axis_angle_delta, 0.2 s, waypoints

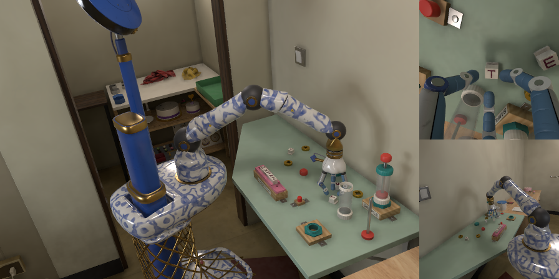R 400 -468 56, -11 -7 -99, 91 -41 -7, 36, tips 0 -26 146, 23 13 146, -22 13 146. Camera -607 -1179 980, 48 74 -47, 79 -60 -13

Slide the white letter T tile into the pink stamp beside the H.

position: 0.1 0.0 -1.3; rotation: 0.01 0.01 1.00 0.5; gripper: 2.5; thumb: 0.0 0.5 -0.2; index: -0.6 -0.4 -0.2; middle: 0.7 -0.4 -0.3
